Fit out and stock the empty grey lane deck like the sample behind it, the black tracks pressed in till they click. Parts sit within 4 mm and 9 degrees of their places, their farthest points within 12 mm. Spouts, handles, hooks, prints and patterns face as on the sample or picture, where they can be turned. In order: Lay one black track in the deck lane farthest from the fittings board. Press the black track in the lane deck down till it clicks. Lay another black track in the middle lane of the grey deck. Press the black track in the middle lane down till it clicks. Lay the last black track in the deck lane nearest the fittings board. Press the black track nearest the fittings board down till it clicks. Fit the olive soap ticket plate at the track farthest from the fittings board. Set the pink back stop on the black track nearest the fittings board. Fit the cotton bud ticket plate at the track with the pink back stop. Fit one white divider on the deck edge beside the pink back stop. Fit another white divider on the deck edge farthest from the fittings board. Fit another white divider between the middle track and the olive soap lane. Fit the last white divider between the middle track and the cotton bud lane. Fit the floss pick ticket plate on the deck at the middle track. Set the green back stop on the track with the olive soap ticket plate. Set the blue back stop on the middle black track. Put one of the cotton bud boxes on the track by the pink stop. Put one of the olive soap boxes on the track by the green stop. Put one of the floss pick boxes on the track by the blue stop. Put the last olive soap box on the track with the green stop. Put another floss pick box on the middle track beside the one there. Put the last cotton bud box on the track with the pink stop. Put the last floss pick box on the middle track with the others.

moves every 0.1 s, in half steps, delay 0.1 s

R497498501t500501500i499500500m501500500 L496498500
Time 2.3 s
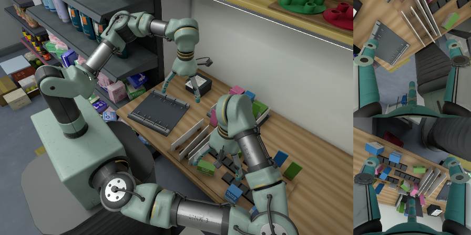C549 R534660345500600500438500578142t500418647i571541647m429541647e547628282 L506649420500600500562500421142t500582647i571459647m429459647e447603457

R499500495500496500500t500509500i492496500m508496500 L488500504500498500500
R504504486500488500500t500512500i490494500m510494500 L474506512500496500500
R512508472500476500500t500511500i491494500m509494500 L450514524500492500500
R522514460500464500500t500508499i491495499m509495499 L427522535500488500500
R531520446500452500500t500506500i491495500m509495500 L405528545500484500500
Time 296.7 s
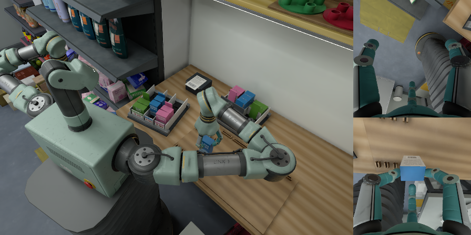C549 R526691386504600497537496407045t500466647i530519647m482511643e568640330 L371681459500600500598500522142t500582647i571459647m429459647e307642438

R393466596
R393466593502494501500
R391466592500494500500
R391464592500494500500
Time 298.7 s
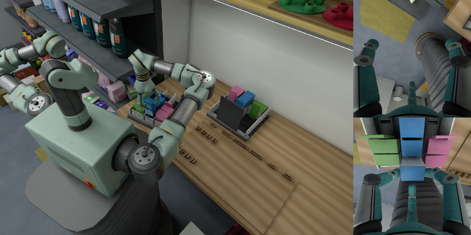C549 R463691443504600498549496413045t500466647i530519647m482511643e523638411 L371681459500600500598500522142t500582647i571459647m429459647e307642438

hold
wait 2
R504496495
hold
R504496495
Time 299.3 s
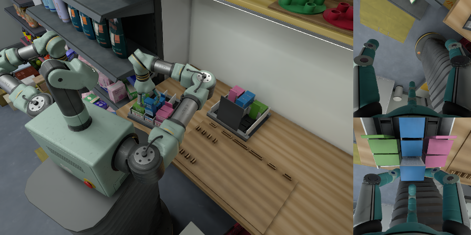C549 R463691443504600498549496413045t500466647i530519647m482511643e523638411 L371681459500600500598500522142t500582647i571459647m429459647e307642438

hold
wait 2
R501508498500498500500
R500520500500496500500
R502536501
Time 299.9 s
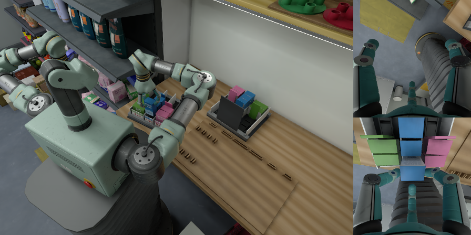C549 R464692443504600498549496413045t500466647i530519647m482511643e523638410 L371681459500600500598500522142t500582647i571459647m429459647e307642438

R500546500
R500548500
R498544499
R500534497
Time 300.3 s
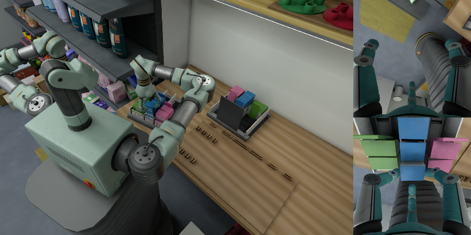C549 R463700443504600498551496414045t500466647i530519647m482511643e523642411 L371681459500600500598500522142t500582647i571459647m429459647e307642438

R500524497
R500514497
hold
hold
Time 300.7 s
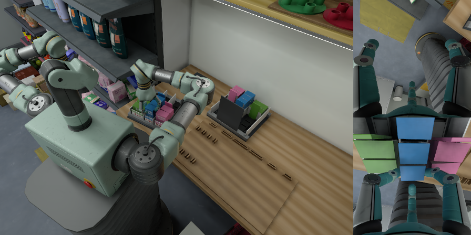C549 R463704443504600498550496414045t500466647i530519647m482511643e523646411 L371681459500600500598500522142t500582647i571459647m429459647e307642438

hold
Rt500507498i493492498
Rt500502499i498497499
Rt500499500i501500500m499500500
Rt500498500i502501500m498501500
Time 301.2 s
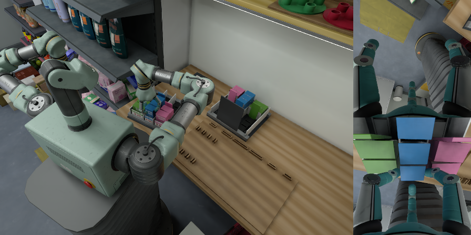C549 R463704443504600498550496414046t500465647i531519647m482511643e523646411 L371681459500600500598500522142t500582647i571459647m429459647e307642438

Rt500497500i503501500m497502500
Rt500496500i503502500m496503500
Ri503501500
Rt500499500i503501500
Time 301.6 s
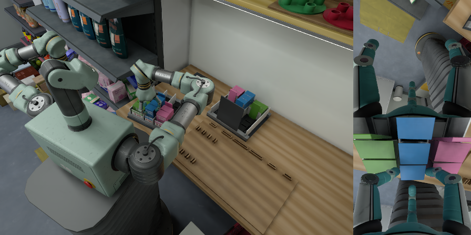C549 R463704443504600498550496414054t500461647i534521647m478513643e523646411 L371681459500600500598500522142t500582647i571459647m429459647e307642438

hold
hold
R502484497
R505472497502500501500
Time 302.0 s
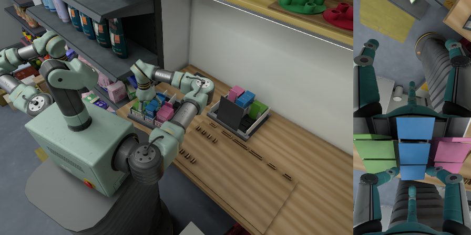C549 R463704443504600498550496414056t500461647i536521647m477514643e523646411 L371681459500600500598500522142t500582647i571459647m429459647e307642438

R523462493501500511500i499500500m495502501
R546462490503500522500t500501500i497498500m492504502e563512456
R577464487506500538500m492504503e601540424
R598470483507498549500m494503502e619556398
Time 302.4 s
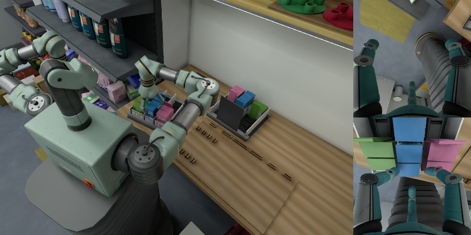C549 R467699443497600499551500414059t500461647i535521647m472517645e527645408 L371681459500600500598500522142t500582647i571459647m429459647e307642438

R609478482508498555500
R605488481508498555500
R578512485506500541500m499501500
R549536490504500527500m499501500
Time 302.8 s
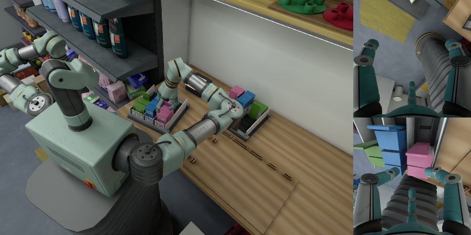C549 R483695440467594503549519415061t500461647i533520647m468519646e547654390 L372681459500600500598500522142t500582647i571459647m429459647e307642438

R519548495
R507542498
R501524498
hold
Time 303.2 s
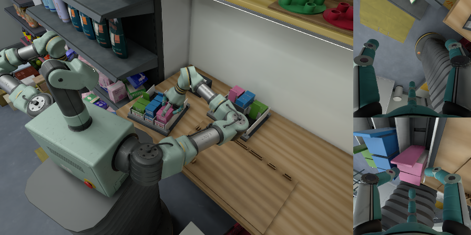C549 R487702440459591504547524415061t500461647i533520647m467519646e551662382 L371681459500600500598500522142t500582647i571459647m429459647e307642438

hold
hold
hold
hold
hold
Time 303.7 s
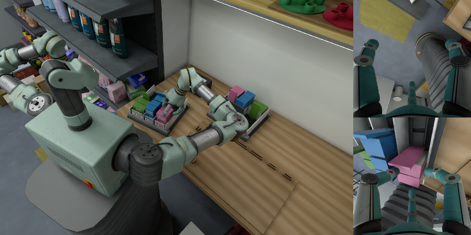C549 R487703440460591504547524415061t500461647i533520647m467519646e551663381 L371681459500600500598500522142t500582647i571459647m429459647e307642438

hold
R500498497
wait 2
R496498499
R493496502
R489496504
R489496504
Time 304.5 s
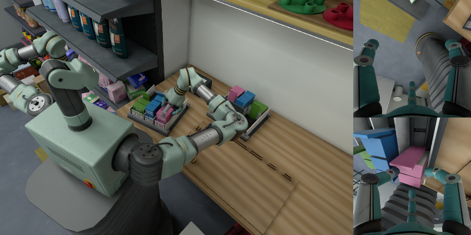C549 R487703440460591504547524415061t500461647i533520647m467519646e551663382 L371681459500600500598500522142t500582647i571459647m429459647e307642438

hold
hold
R505498491
R508498483
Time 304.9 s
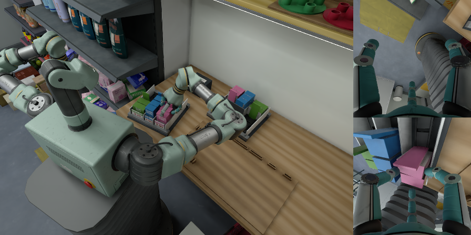C549 R485703441460591504547524415061t500461647i533520647m467519646e550663383 L371681459500600500598500522142t500582647i571459647m429459647e307642438

R502498471
R490498461
R481498457
R477498459
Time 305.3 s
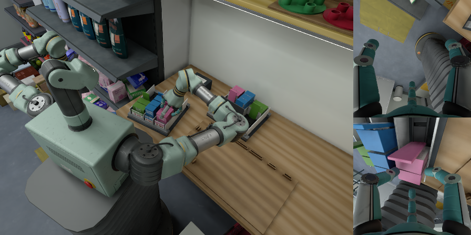C549 R485703437460591504547524415061t500461647i533520647m467519646e552664381 L371681459500600500598500522142t500582647i571459647m429459647e307642438

R480496471
R484496485
R488496496
R489498501
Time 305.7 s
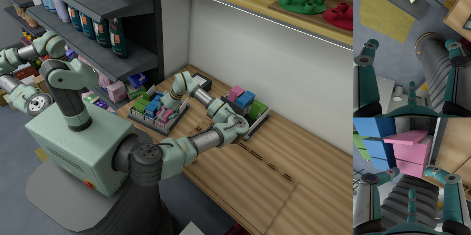C549 R482703433460591504547524415061t500461647i533520647m467519646e552665380 L371681459500600500598500522142t500582647i571459647m429459647e307642438

hold
hold
R505496494
R510494490
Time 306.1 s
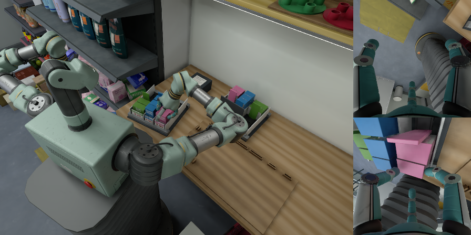C549 R481703433460591504547524415061t500461647i533520647m467519646e551665381 L371681459500600500598500522142t500582647i571459647m429459647e307642438

R516492487
R516492490
R512494492
hold
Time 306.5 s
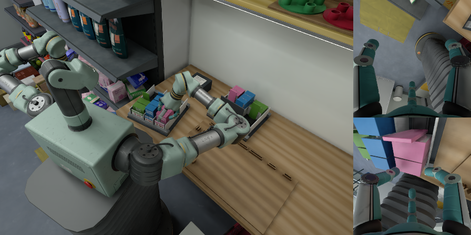C549 R483702432460591504547524415061t500461647i533520647m467519646e553664379 L371681459500600500598500522142t500582647i571459647m429459647e307642438

hold
hold
R507500508
R512502520
R518504532
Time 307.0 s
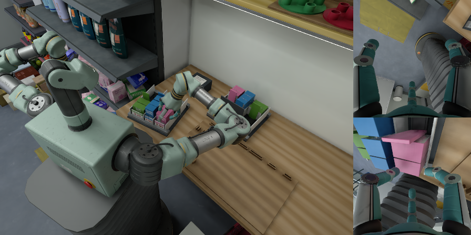C549 R484702432460591504547524415061t500461647i533520647m467519646e553664379 L371681459500600500598500522142t500582647i571459647m429459647e307642438

R520506536
R517506534502502501500
R512504527
R503500518
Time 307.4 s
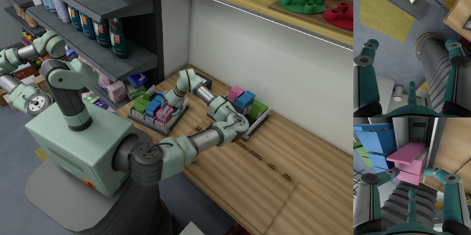C549 R486704439459591504546524415061t500461647i533520647m467519646e552663381 L371681459500600500598500522142t500582647i571459647m429459647e307642438

R497498510500500500500
R492498507
R490498503
R493498502
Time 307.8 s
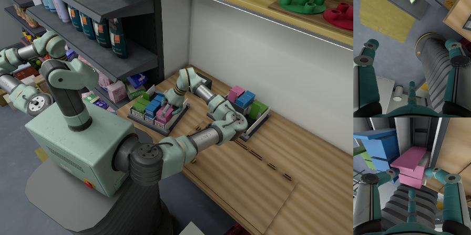C549 R486704441459591504546524415061t500461647i533520647m467519646e551663382 L371681459500600500598500522142t500582647i571459647m429459647e307642438

hold
hold
hold
R502498497500498503500
R502498497499498507500
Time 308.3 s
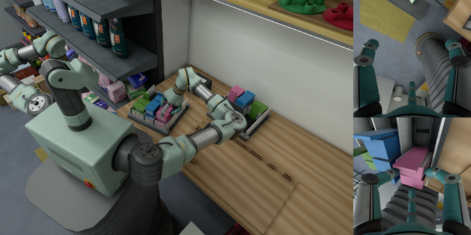C549 R485704441459591504546524415061t500461647i533520647m467519646e550663383 L371681459500600500598500522142t500582647i571459647m429459647e307642438

R504500495500498510500
R504500495498498512500
R504500495497496510500
R504500498497496510500
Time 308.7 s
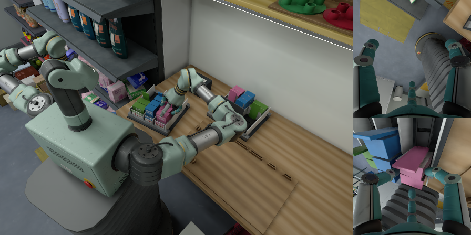C549 R485704441455589503546526415061t500461647i533520647m467519646e551665382 L371681459500600500598500522142t500582647i571459647m429459647e307642438

R504500498498496509500
R502500497500498510500
R502500497500498510500
R504500495498498509500
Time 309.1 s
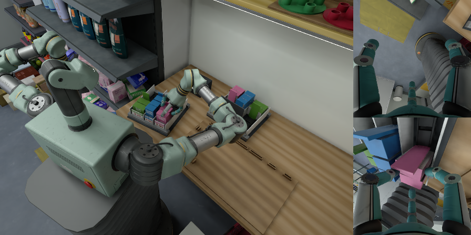C549 R486704441450587501546527416061t500461647i533520647m467519646e551666381 L371681459500600500598500522142t500582647i571459647m429459647e307642438

hold
R502498497
hold
hold
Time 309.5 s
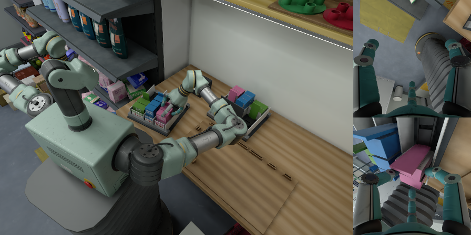C549 R486704441447585500546528416061t500461647i533520647m467519646e551667380 L371681459500600500598500522142t500582647i571459647m429459647e307642438

R505496494
R510492490
R513476490
R508460493501500496500
R501452496500502484500
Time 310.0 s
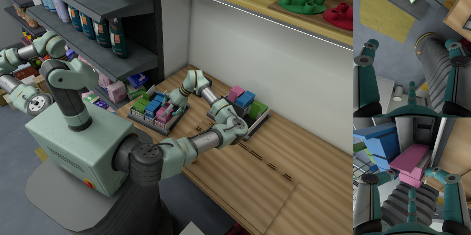C549 R487704440447585500546528416061t500461647i533520647m467519646e552667380 L371681459500600500598500522142t500582647i571459647m429459647e307642438

R495456496500504472500
R492460497500506462500
R494462498501508457500
R494464498500506459500e475434544
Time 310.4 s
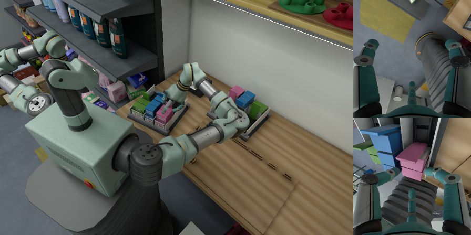C549 R488697440458591500548522415061t500461647i533520647m467519646e551658383 L371681459500600500598500522142t500582647i571459647m429459647e307642438

R495468496499506463500
R495476496500504472500
R498482496501504480500
R500490497500502487500
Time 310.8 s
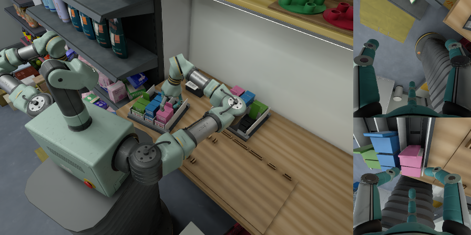C549 R487692440479598501548511413061t500461647i533520647m467519646e547648390 L371681459500600500598500522142t500582647i571459647m429459647e307642438

hold
hold
hold
R513494487
